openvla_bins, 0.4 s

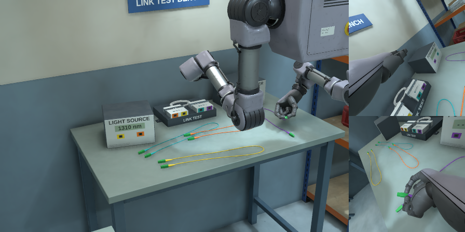R 473 13 1755, -6 87 -49, -81 24 53, 0, tips 15 38 108, 22 56 110, 5 45 63, -12 43 56, -28 40 51. L 132 -123 1782, 16 66 73, -24 75 -62, 29, tips 55 -104 74, 30 -143 97, 5 -153 102, -20 -145 98, -44 -120 88. Base. Camera 789, -3 -92 -40

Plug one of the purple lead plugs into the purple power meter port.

101 115 146 76 214 136 0 129 131 125 128 125 125 128 128 128 128 128 128 128 128 128 162 121 201 114 206 179 76 128 128 128 128 128 128 128 128 128 128 128 128 128 128 128 128 128 128
